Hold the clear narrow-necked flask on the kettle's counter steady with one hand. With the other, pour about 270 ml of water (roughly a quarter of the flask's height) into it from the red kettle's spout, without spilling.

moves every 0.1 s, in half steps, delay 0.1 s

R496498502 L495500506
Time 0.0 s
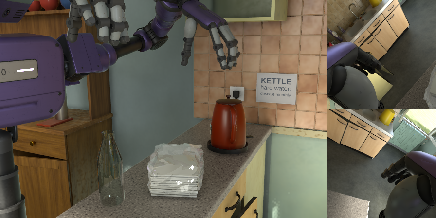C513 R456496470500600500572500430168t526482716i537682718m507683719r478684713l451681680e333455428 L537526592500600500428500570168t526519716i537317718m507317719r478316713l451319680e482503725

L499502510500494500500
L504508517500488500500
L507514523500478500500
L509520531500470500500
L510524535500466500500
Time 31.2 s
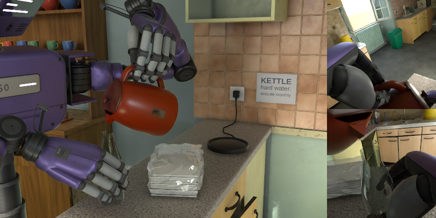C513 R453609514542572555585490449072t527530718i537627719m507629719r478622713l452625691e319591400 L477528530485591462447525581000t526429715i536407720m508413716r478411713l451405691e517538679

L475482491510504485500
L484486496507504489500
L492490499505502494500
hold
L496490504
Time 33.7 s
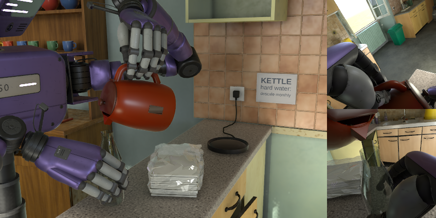C513 R453609514541572555585490449072t527530718i537627719m507629719r478622713l452625691e319591400 L473526528493595468450524583000t526430716i537409720m508413716r478412713l452406691e521531663

hold
Lr501505497l501501499
hold
hold
hold
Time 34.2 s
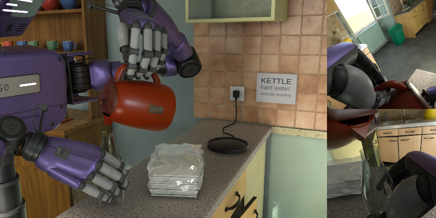C513 R453609514541572555585490449072t527530718i537627719m507629719r478622713l452625691e319591400 L473526528493595468450524583000t527430716i537409720m508413716r478412713l452407691e521531663

hold
hold
hold
hold
hold
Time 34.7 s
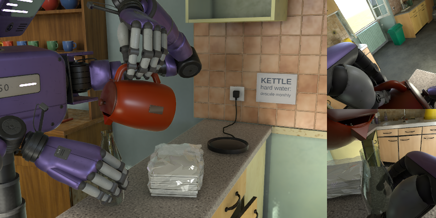C513 R453609514541572555585490449072t527530718i537627719m507629719r478622713l452625691e319591400 L473526528493595468450524583000t527430716i537409720m508413716r478412713l452407690e521531663

hold
hold
hold
hold
Lt502472489i498518492r501506497l501500500
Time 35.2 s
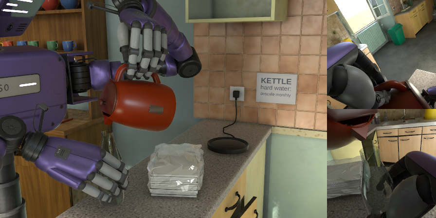C513 R453609514541572555585490449072t527530718i537627719m507629719r478622713l452625691e319591400 L473526528493595468450524583000t527430716i537409720m508413716r478412713l452407690e521531663

hold
hold
hold
hold
hold
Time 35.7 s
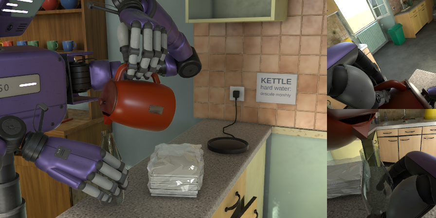C513 R453609514541572555585490449072t527530718i537627719m507629719r478622713l452625691e319591400 L473526528493595468450524583000t527429715i537409719m508413716r478412713l453406691e521531663

hold
Li498518494l499500500
hold
L496490504502500496500
L496490502505500494500
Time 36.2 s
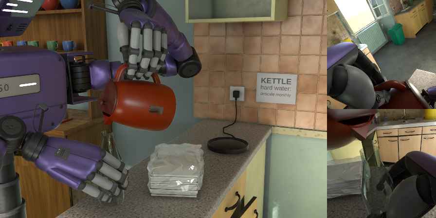C513 R453609514541572555585490449072t527530718i537627719m507629719r478622713l452625691e319591400 L473526528493595468450524583000t526429715i536407720m508413716r478412713l452406691e521531663

L494490497507500491500
L494490495507500489500
L494490495508500487500
L494490497508500485500
L494490497508500487500
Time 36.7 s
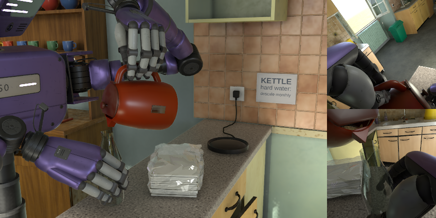C513 R453609514541572556585490449072t527530718i537627719m507629719r478622713l452625691e319591400 L473527527500596473452524584000t526429715i536407720m508413716r478412713l452406691e522528657

L492492497507500491500
hold
hold
hold
hold
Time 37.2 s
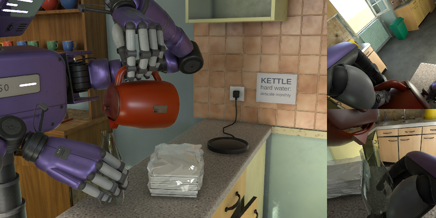C513 R453609514541572556585490449072t527530718i537627719m507629719r478622713l452625691e319591400 L473527526504597476453523585000t526429715i536407720m508413716r478412713l452406691e522525652

L496488502502500496500
hold
L496490504t501473489i499520492l501501500
hold
hold
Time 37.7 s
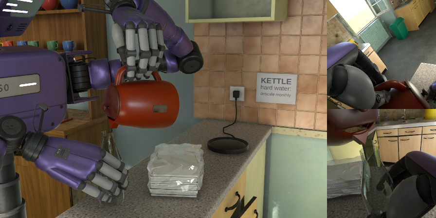C513 R453609514541572555585490449072t527530718i537627719m507629719r478622713l452625691e319591400 L473527526505597476453523585000t526429715i537408720m508413716r478412713l452407691e522525652

hold
hold
hold
hold
hold
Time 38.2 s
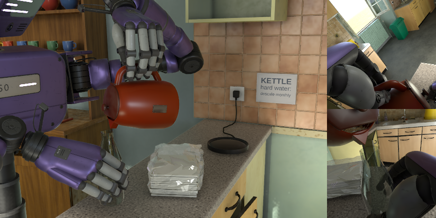C513 R453609514541572555585490449072t527530718i537627719m507629719r478622713l452625691e319591400 L473527526505597476453524585000t526429715i537408720m508413716r478412713l452407691e522525652

hold
hold
hold
hold
hold
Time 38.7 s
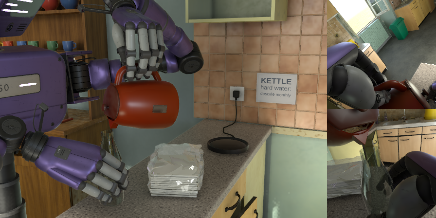C513 R453609514541572555585490449072t527530718i537627719m507629719r478622713l452625691e319591400 L473527526505597476453524585000t526429715i537408720m508413716r478412713l452407691e522525652

hold
hold
hold
hold
hold
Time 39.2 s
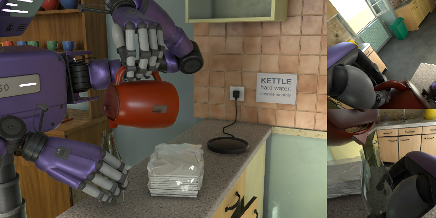C513 R453609514541572555585490449072t527530718i537627719m507629719r478622713l452625691e319591400 L473527526505597476453524585000t526429715i537408720m508413716r478412713l452407691e522525652

hold
Li498518493r501507496l501501500
hold
hold
hold
